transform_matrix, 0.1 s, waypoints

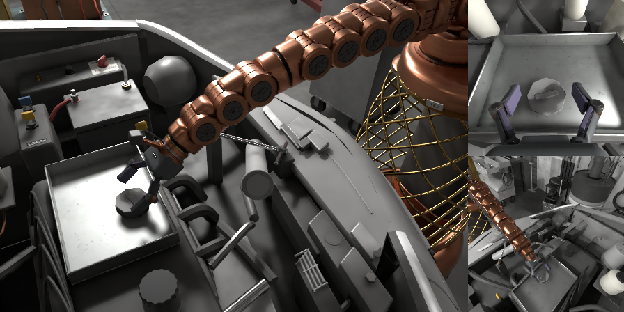R 988 35 205, 80 3 -60, 4 -100 0, 90. Camera 1042 671 873, -32 -66 -68, -90 44 0
matrix: 0.595 0.035 0.803 0.988 0.021 -0.999 0.028 0.035 0.804 0.000 -0.595 0.205; gripper: 0.090

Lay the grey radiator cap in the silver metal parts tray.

matrix: 0.608 0.041 0.793 0.964 0.031 -0.999 0.028 0.034 0.793 0.008 -0.609 0.264
